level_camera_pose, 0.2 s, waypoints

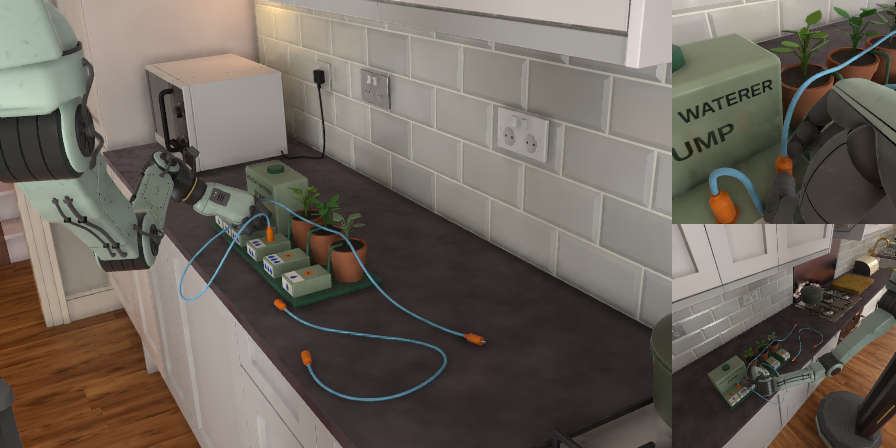R -230 666 1640, 27 80 53, 91 -3 -42, 1, tips 23 43 128, 24 71 130, 8 54 76, -14 51 68. Base. Camera 711, -2 38 92, 100 6 0
R442666660527580553591497458001t500500500i500500500m500500500r500500500 B500500500

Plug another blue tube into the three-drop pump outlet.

R443666660527581552591497458000t500502498i501498498m500499507r500497508
